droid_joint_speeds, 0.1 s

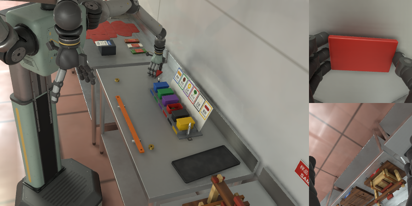R joints -15 147 35 101 -84 54 40, 455 -309 549, 0 0 -100, 0 100 0, 126, tips 0 -75 145, 23 74 147, 0 74 147, -23 74 147. L joints 73 91 -126 61 -40 23 -22, 214 781 21, 0 0 -100, 5 100 0, 86, tips 0 54 145, 23 -49 147, 0 -49 146, -23 -49 146. Torso joints 820. Base. Camera 1033 -917 1101, -35 74 -58, 86 49 11

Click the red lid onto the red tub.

[0.01, 0.00, 0.00, 0.00, 0.00, 0.00, 0.00, 0.00, 0.000, 0.000, 0.000, 0.000, 0.000, 0.000, 0.000, 0.000, 0.000, 0.000, 0.000, 0.000, 0.31, 0.42, 0.67, 0.29, -0.93, -0.45, -0.59, 0.44, 0.000, 0.000, 0.000, 0.000, 0.000, 0.000, 0.000, 0.000, 0.000, 0.000, 0.000, 0.000, -0.001, 0.000, 0.000, 0.00]
